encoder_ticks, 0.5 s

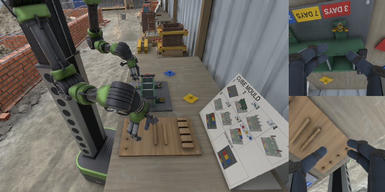R joints 24 7 105 42 -105 105, 493 -323 1014, 0 0 -100, -42 -91 0, 39, tips 0 -29 145, 12 28 147, -12 28 146. L joints -33 -27 127 -42 -108 -61, 310 180 966, 26 0 -97, -3 100 -1, 36, tips 0 28 145, 12 -26 146, -12 -26 147. Torso joints 772. Base. Camera 637 -702 1500, -25 76 -60, 96 27 -6
2316,2128,3237,2525,850,3243,39,0,-29,145,12,28,147,-12,28,146,1675,1736,3490,1567,818,1358,36,0,28,145,12,-26,146,-12,-26,147,772,0,0,2048

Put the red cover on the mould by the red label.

2315,2129,3236,2525,851,3243,39,0,-28,145,12,29,147,-12,28,146,2095,1825,3460,1579,821,1103,37,0,27,145,12,-27,146,-12,-27,147,772,0,0,2048
